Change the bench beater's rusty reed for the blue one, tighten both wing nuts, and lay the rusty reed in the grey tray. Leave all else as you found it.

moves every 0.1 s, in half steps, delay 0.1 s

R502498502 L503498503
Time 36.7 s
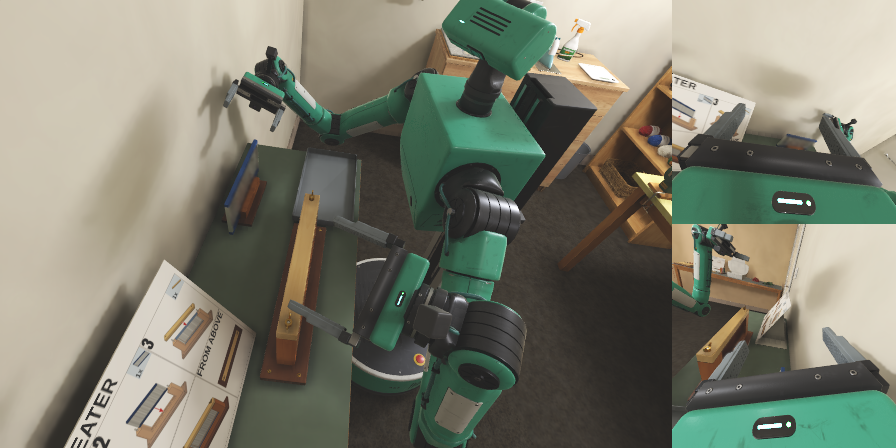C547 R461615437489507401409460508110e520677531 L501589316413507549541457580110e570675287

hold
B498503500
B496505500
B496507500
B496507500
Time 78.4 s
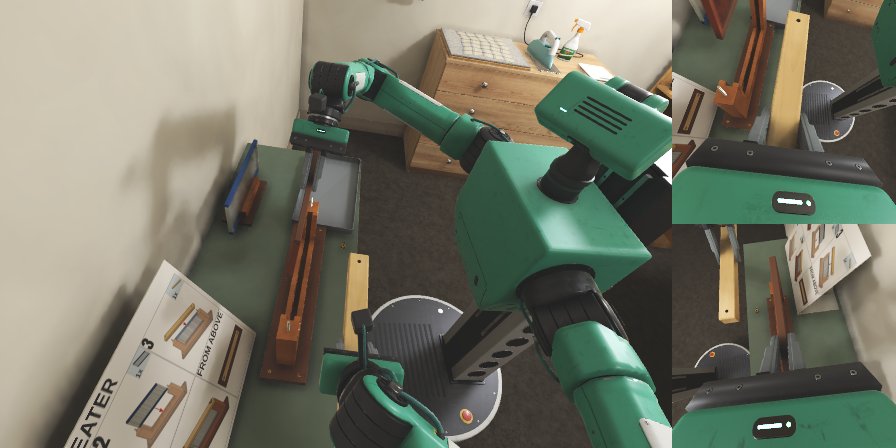C547 R500619382486574434401488508012e540611500 L523643310506573568600500492040e597604219

R508510609502502519500e573526574
R510508609502500519500e580526572
R510510611502500519500e587522567
R510508611504502519500
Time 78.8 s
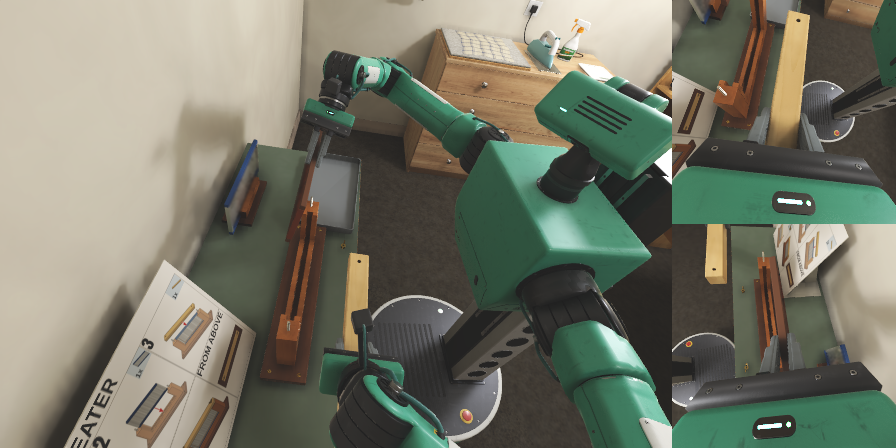C547 R500621403476572435403476509012e557616518 L523643310506573568600500492040e597604219

R510510611504502519500
R508508609502500519500
R508508609502500519500
R511510607502502519500
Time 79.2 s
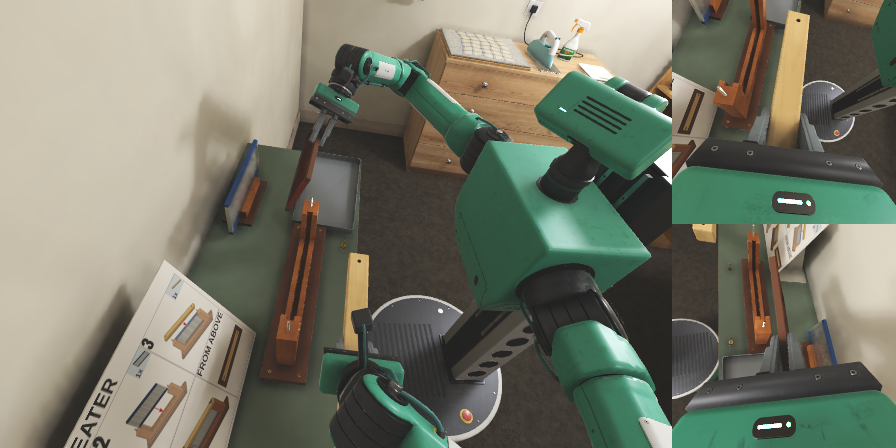C547 R502624427465569436408462509012e578621531 L523643310506573568600500492040e597605219

R513512607502502519500
R518524601503502521500
R523542589505502524500
R532562565503502521500
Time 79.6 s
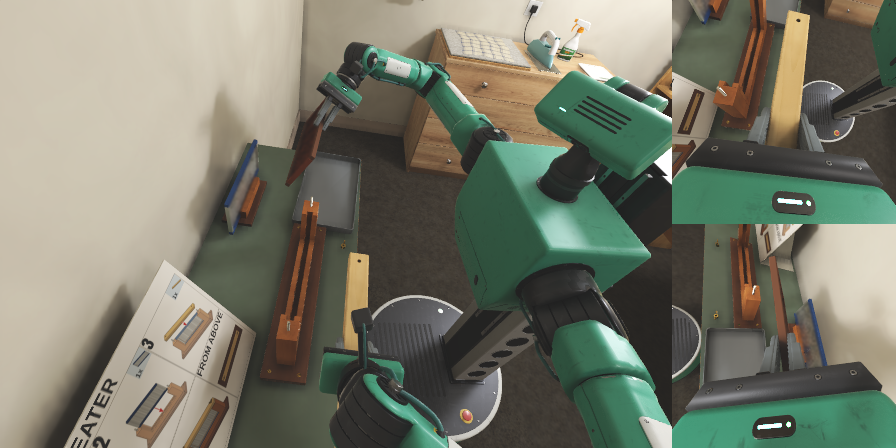C547 R504628453454563437416447509012e602624538 L523643310506573568600500492040e597605219

R540576542504502519500
R544586522504502519500
R545588508502502519500e576488493
R542582503502502517500e563496494
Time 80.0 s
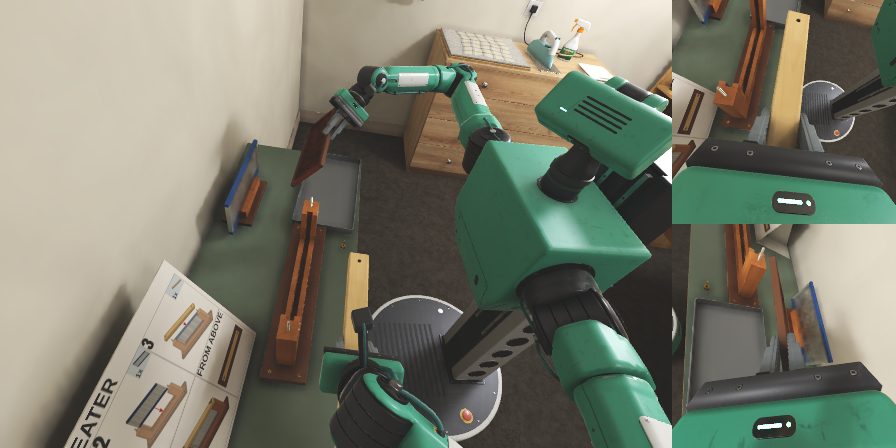C547 R511644463444556439425434509012e625621539 L523643310506573568600500492040e597604219

R536570502503500513500e545494494
R528550502502500509500
R518532500501500506500
R510512500
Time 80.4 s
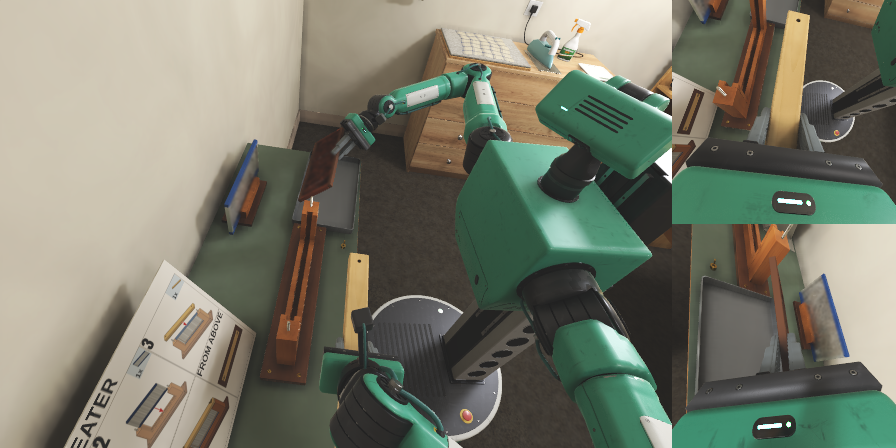C547 R518659464438551440432427509012e636620538 L523643310506573568600500492040e597604219

hold
hold
hold
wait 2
R501496496
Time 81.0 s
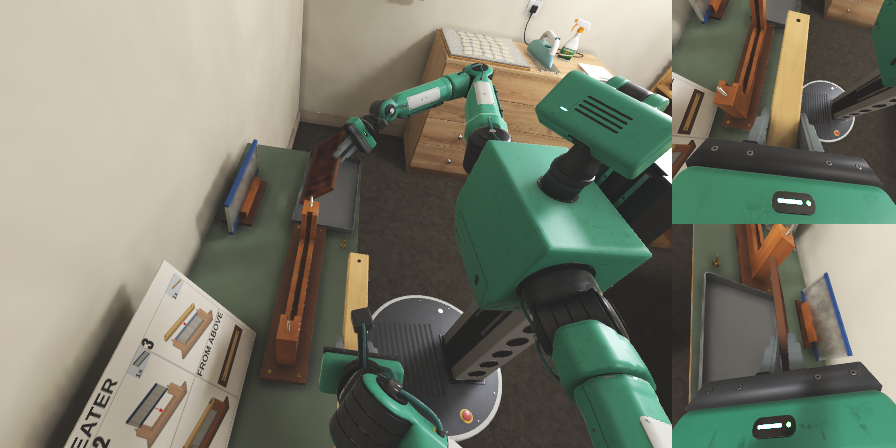C547 R520662464437550440433426509012e637619538 L523643310506573568600500492040e597604219

hold
hold
R502498498500500502500
hold
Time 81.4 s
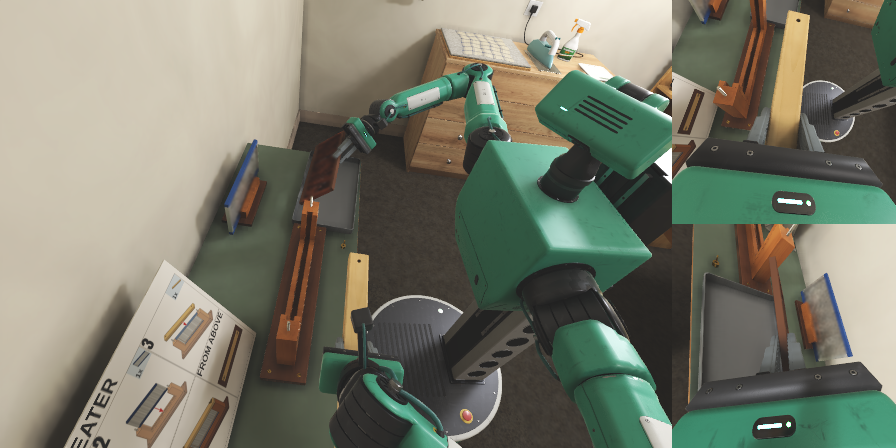C547 R519662463437550440433426509012e637619538 L523643310506573568600500492040e597604219

hold
R504508499500498502500
R505520497
R505528497500498502500
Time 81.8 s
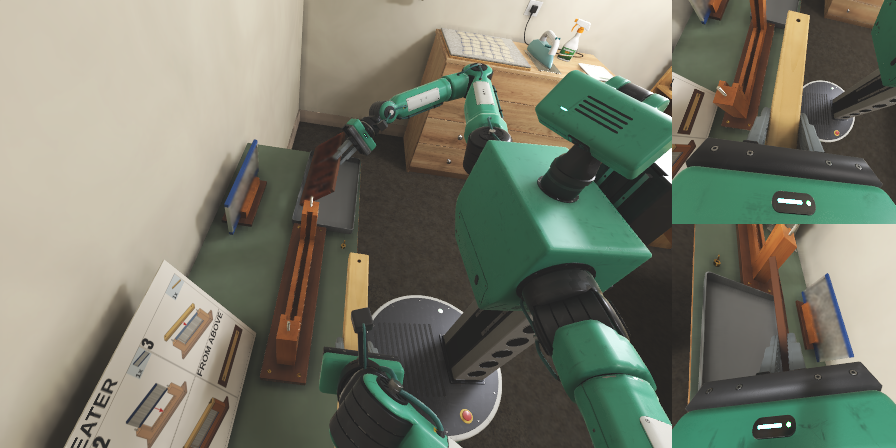C547 R520664463438549439434426508012e637620538 L523643310506573568600500492040e597604219

R505534497
R502534498
R502532498
R504526501502498500500
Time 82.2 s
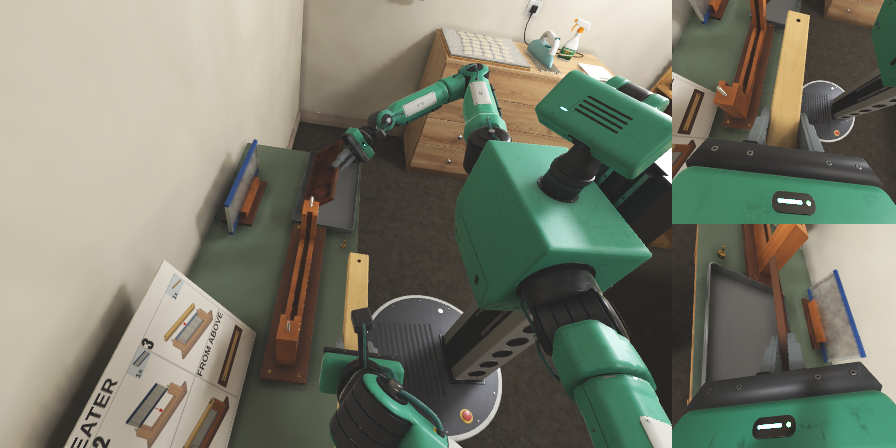C547 R520671463438549439434426508012e635620538 L523643310506573568600500492040e597604219

R504522499502498500516
R504514499500500500500
R509508498500500500528
R508504500
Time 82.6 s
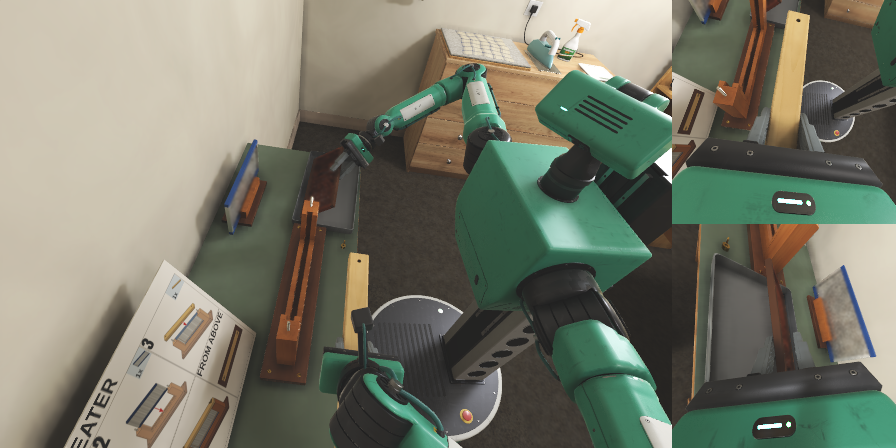C547 R520676462438550439433426507038e633621538 L523643310506573568600500492040e597604219

R508504500500500502516
R506504499
R506504499500500500515
R504506499
